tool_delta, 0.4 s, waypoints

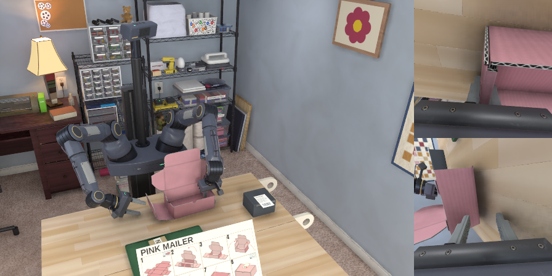R -306 1080 1369, 79 50 35, -46 87 -20, 48. L 6 1098 1508, -17 92 36, -91 0 -43, 9. Base. Camera 1120, 0 46 89, 100 -1 0

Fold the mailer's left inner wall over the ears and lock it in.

R503480535500498499500 L500500505500497501491 B500500500
